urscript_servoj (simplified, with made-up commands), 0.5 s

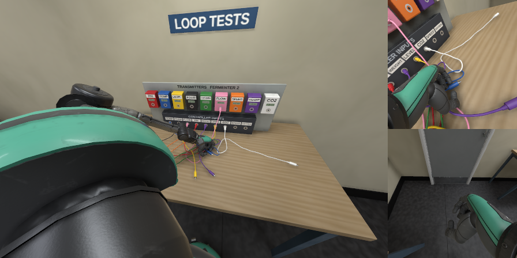R joints -4 38 22 130 22 -99 87, 420 -418 177, 38 26 -89, 26 -95 -17, 10, tips 18 29 106, 18 65 108, 7 43 74, -10 40 66, -22 39 59. L joints 38 90 -74 105 66 -12 37, 410 400 0, 2 -24 -97, -100 -4 -1, 9, tips 18 -30 106, 18 -64 108, 6 -43 74, -10 -40 67, -21 -39 60. Torso joints 293. Base. Head 51 37. Camera 87 68 559, 45 63 -64, 78 -62 -6
right: servoj([-0.0692, 0.6716, 0.3785, 2.2713, 0.3868, -1.7312, 1.5229])
right: rq_move(229)
right: set_thumb([0.018, 0.029, 0.106])
right: set_index([0.018, 0.065, 0.108])
right: set_middle([0.007, 0.043, 0.074])
right: set_ring([-0.010, 0.040, 0.066])
right: set_little([-0.022, 0.039, 0.059])
left: servoj([0.6670, 1.5703, -1.2926, 1.8309, 1.1501, -0.2132, 0.6389])
left: rq_move(231)
left: set_thumb([0.018, -0.030, 0.106])
left: set_index([0.018, -0.064, 0.108])
left: set_middle([0.006, -0.043, 0.074])
left: set_ring([-0.010, -0.040, 0.067])
left: set_little([-0.021, -0.039, 0.060])
set_torso([0.293])
set_base([0.000, 0.000, 0.0000])
set_head([0.8980, 0.6433])

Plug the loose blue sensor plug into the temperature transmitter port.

right: servoj([-0.0675, 0.6720, 0.3769, 2.2701, 0.3866, -1.7315, 1.5232])
right: set_thumb([0.018, 0.029, 0.107])
left: servoj([0.6676, 1.5591, -1.2916, 1.8245, 1.1522, -0.2204, 0.6354])
left: rq_move(246)
left: set_thumb([0.018, -0.034, 0.106])
left: set_index([0.019, -0.059, 0.108])
left: set_ring([-0.010, -0.040, 0.066])
